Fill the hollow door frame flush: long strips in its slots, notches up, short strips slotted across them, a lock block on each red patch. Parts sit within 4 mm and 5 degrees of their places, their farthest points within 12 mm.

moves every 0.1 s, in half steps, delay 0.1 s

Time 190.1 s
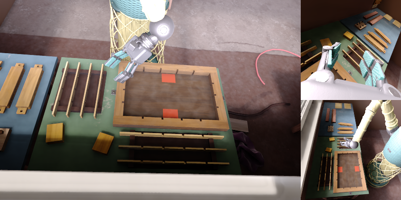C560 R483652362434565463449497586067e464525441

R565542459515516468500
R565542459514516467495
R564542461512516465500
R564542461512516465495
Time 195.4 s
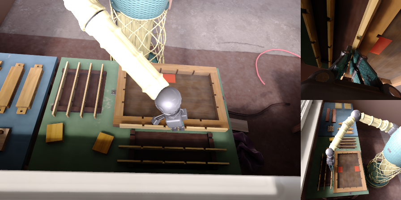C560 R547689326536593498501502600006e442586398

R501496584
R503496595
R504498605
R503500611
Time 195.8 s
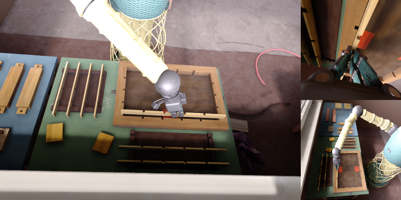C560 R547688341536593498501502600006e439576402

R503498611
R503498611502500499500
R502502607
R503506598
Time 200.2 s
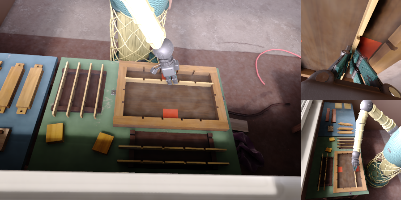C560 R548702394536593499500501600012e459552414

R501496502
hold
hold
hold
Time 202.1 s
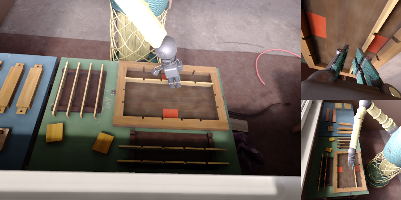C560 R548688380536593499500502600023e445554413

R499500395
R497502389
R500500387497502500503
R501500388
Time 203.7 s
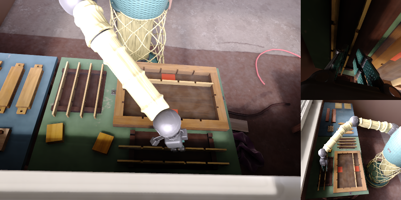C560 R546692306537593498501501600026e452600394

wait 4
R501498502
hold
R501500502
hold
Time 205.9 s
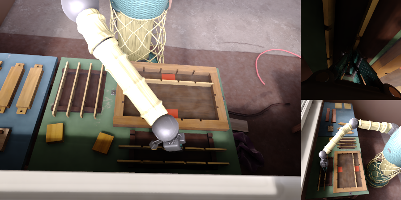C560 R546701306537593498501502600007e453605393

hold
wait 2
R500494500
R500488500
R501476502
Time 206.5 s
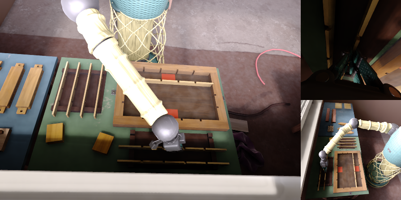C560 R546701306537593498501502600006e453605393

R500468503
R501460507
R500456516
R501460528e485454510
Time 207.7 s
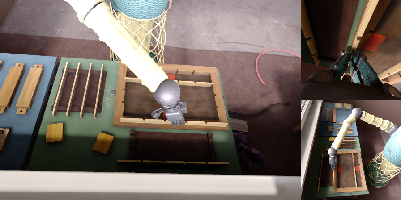C560 R547688334538592497501502600006e441580400

R502498607502498499500
R503502601
R503506595
R503510582
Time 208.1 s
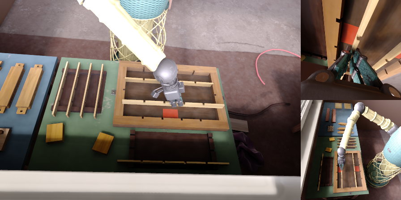C560 R547688356539592498501502600006e438569405

R502512570
R502514554
R501510541
R501508528
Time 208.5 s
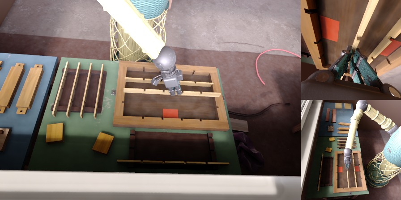C560 R548691372539592498501502600006e441561409

R500504518
R501502507
hold
R501500502
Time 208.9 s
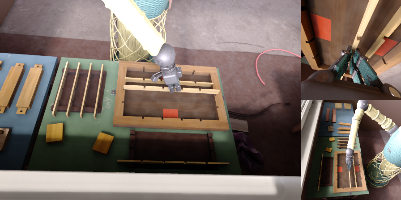C560 R548692376539592498500502600006e443560410

hold
hold
hold
hold
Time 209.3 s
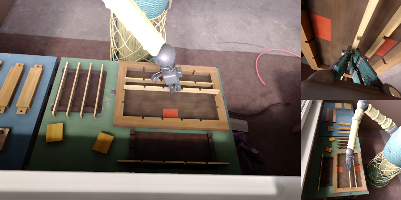C560 R548692376539592498500502600006e443560410

hold
R500500500
R500504500
R500506500
R500508500
R498508501
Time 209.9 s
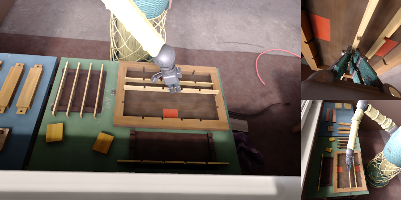C560 R548693376539592498500502600006e443560409

R496510501
R496510501
R498510501
R500510500
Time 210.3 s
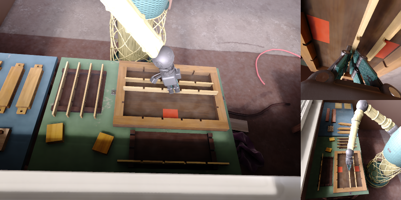C560 R547695376539592498500502600006e443561409

R500510500
R500512500
R501512502
R503510500
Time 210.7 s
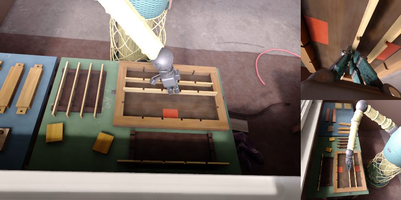C560 R547697376539592499500501600006e444562408

R503510500500500503500
R501510502
R503510500
R503510500
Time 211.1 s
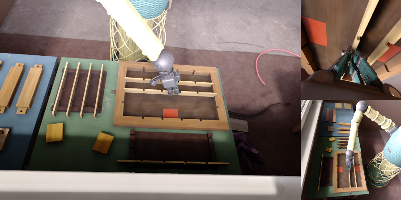C560 R547699376538592498500502600006e445563408

R501510502
R501510502
R501510502
R503508500
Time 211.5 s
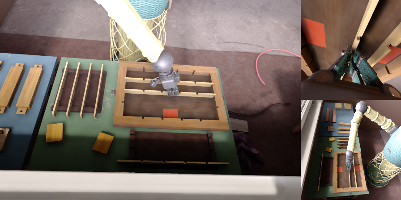C560 R547701376538592498500502600006e446564407

hold
hold
R503500500500500500514
R503498500
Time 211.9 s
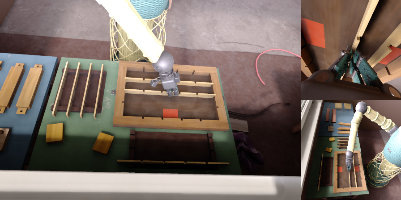C560 R548702376538593498500502600006e447564407

R500496500
hold
R500498500
hold
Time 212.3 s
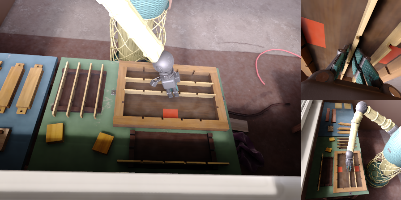C560 R548701376538593498500502600020e447564407

hold
hold
hold
R500494500
R500488500
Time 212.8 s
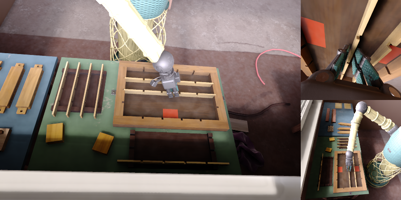C560 R548701376538593498500501600020e447564407

R500478500
R500468500
R501460492
R501456483
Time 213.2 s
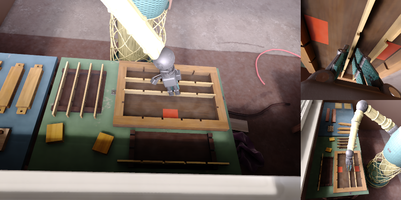C560 R548696376538593498500502600020e445561408

R499462469
R499472456500500500503e483506499
R498484443
R501492431
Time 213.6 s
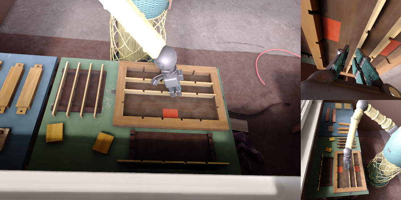C560 R547688368538593498500502600024e441561409

R499498416
R498500403
R497502396
R499502395499500498500
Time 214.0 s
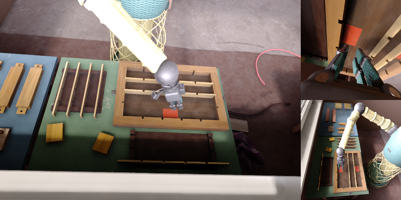C560 R547688349537593499500501600023e439570404

R499500392499500498503
R499500392499502498500
R499500392
R499502392
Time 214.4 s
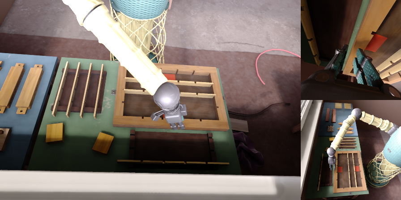C560 R546688326538592499501501600026e442584399

R499504398499500498500
R500508405
R500512415e542572485
R502514429e539572487
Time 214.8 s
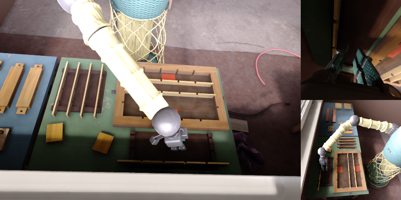C560 R545689304539592500501500600026e450598394

R501516443
R502514456
R504508470
R504504483
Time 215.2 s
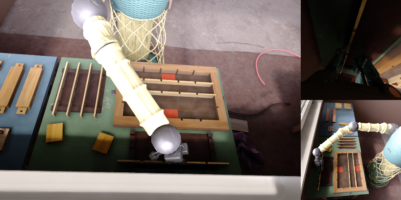C560 R545692293539592499501500600026e459612392

hold
R499500498
hold
hold
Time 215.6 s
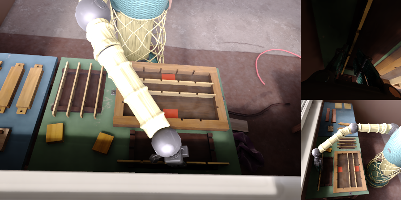C560 R545692291539592499501501600026e462614392

hold
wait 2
R503514500
R503530500
R503540500
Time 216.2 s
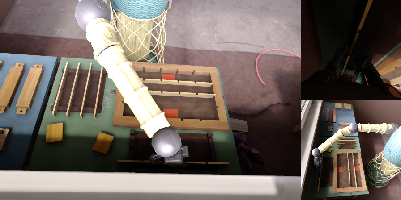C560 R545693291539592498501501600026e462615392

R502536499499500498490
R500522500
R498508501
R501502502
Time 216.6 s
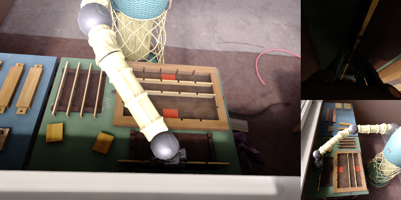C560 R546701291539592498501502600016e462619391

R501500502500500500484
hold
hold
hold
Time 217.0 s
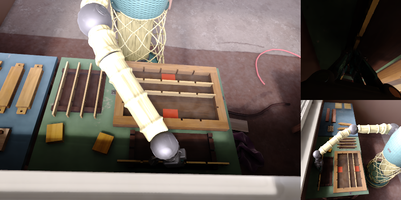C560 R546701291539592498501502600006e462619391

hold
hold
R500494500
R500488500
R500478500
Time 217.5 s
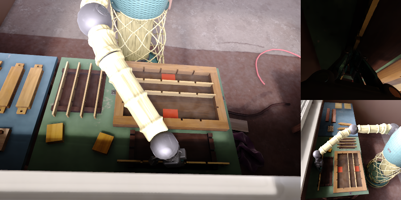C560 R546700291539592498501502600006e462619391

R501468502
R501458507
R500454516
R500458527
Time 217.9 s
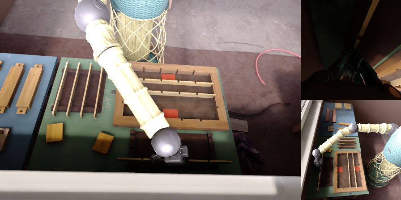C560 R546693292539592498501502600006e461615392

R499470538
R502482551
R501490562
R503494577
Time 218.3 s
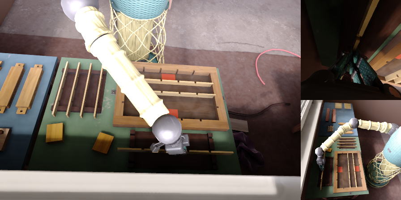C560 R546688299539592498501502600006e453605393

R502496588502500499500e449444515
R502498597e453444517
R501498602e456444520
R501498602e462448520
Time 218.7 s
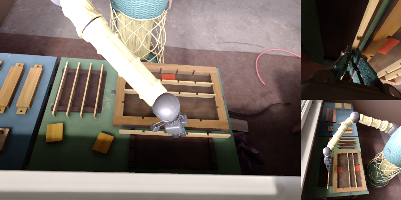C560 R546687320540592497501502600006e442593396

R503498601e470450521
R503502598502498499500e477454520
R502506591
R503508580
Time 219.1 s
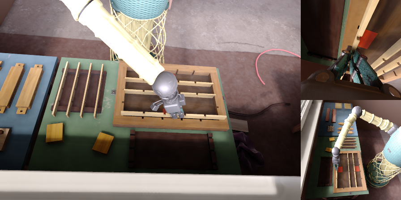C560 R547688339541591497501502600006e435582400

R502512567
R503514553
R501512541502500499500
R501508528
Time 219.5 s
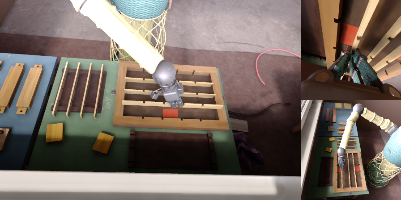C560 R547691355541591498500502600006e434575403

R500504516
R501502507
hold
hold
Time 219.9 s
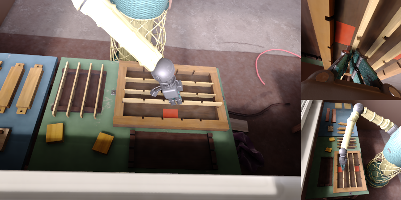C560 R547692358542591498501502600006e434574403

hold
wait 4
R500504500
R498508501
R498510501
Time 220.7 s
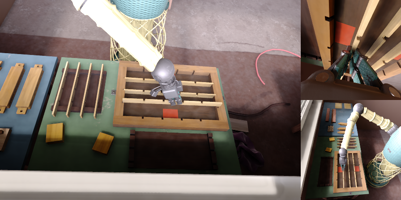C560 R547692358541591498500502600006e434574403

R498510501
R497508500
R497508500
R498510501
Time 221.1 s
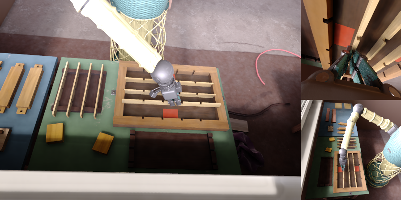C560 R547694358541591498501502600006e434575403

R501510502
R501510502
R500510500500500500500
R500512500
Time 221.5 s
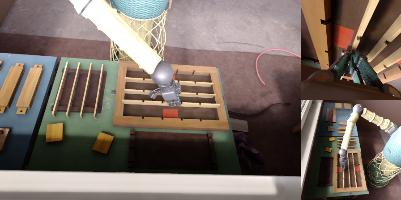C560 R547696358541591498500502600006e435576402

R503512500
R503510500
R503510500498500501500
R501510502
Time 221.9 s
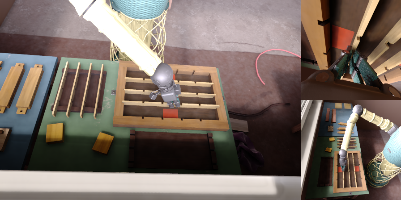C560 R547699358541591498501502600006e436577402

R503510500
R500510500
R500510500
R500510500
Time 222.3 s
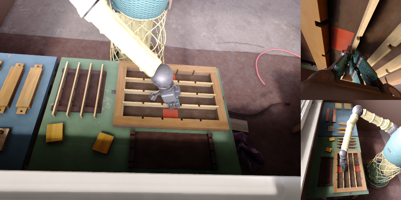C560 R547701358540591498501502600006e437578401

R501508502
hold
hold
R501500502502500499514
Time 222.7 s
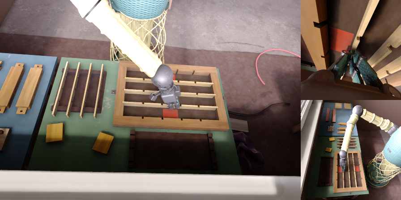C560 R547702358540592498501502600006e438578401

R503498500
R502496499500500500500
R500496500
hold
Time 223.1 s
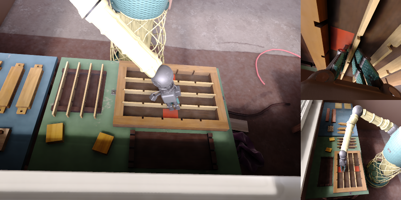C560 R547701358540592498501502600020e438578401

hold
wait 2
R500494500
R500488500
R500478500
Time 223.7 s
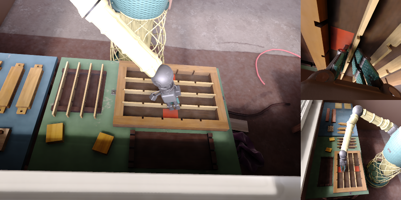C560 R547701358540592498501502600020e437578401

R498470501
R496462501501498502500
R491460502500494503500
R483464502500490506500
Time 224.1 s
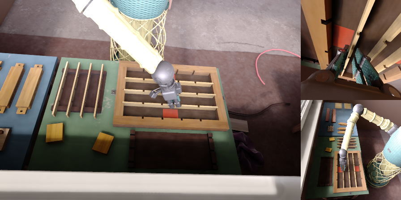C560 R547695358539592498500502600020e436575403

R474474504501486507500
R464486505499482508500
R456494507499478511500
R448498508498474513500
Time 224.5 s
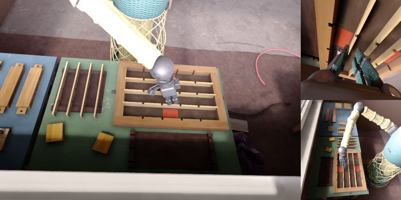C560 R541689359535594502490502599020e431573405

R441500509497470515503
R436500508497468515500
R433500508496466517500
R431500506493464517500
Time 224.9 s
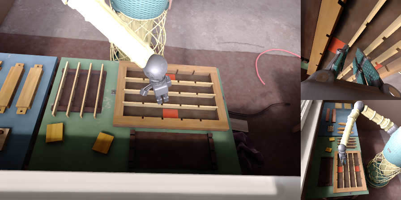C560 R529689361524597506469502595023e424572406

R433498508493466517500
R431500509493466517500
R433498508492466515500
R431500506491466514500
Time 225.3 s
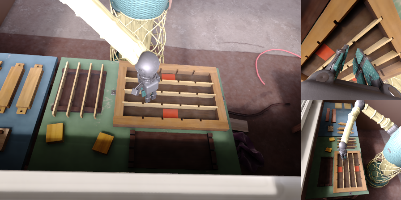C560 R514689362511599505446502584023e419570409

R431500509488466513500
R433498508488466513500
R433498508488466513503
R434500507486466512500
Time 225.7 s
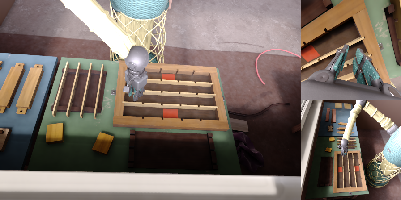C560 R499689364501600498426502567023e411566413

R433500508486466512500
R433498508487466509500
R433498508485466507500
R434500507485466507500
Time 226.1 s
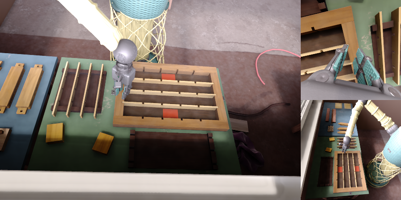C560 R486689365495599488413501549026e402562420

R434500507484466506500
R437502507484468506500
R441504506485470505500
R451510505487474503500
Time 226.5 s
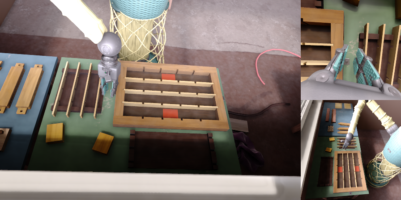C560 R470689366495596474402501522026e390561428

R457514505489478502500
R466514503490484501500
R474512504493488501500
R483510502496490501500
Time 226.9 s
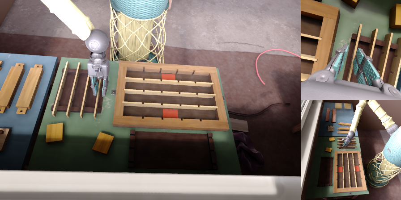C560 R460692367499594465400501505026e379563434

R490506501
R496502501500498500500
hold
hold
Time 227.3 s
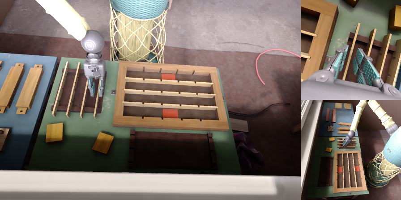C560 R457693367501593463400501500026e376565435

hold
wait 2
R500510500
R498520501
R498526501
